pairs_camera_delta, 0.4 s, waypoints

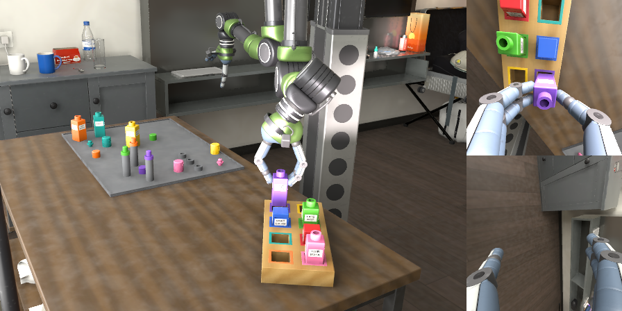R -74 -363 2192, -34 52 78, -39 -84 39, 126, tips 0 -75 146, 12 74 147, -12 74 147. L 108 50 1157, 0 93 36, -100 -2 7, 29, tips 0 24 145, 12 -22 146, -12 -22 147. Base. Camera 574, 2 -93 -36

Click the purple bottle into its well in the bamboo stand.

R: position x=+0 y=+0 z=+0 | L: position x=+3 y=+8 z=+4 rotation rx=+0.5 ry=+1.0 rz=+0.3 grip=-15 thumb thumb_x=+0 thumb_y=-11 thumb_z=-3 index index_x=+0 index_y=+8 index_z=-3 middle middle_x=+0 middle_y=+9 middle_z=-2 | base forward=+0 left=+0 turn_left=+0.0
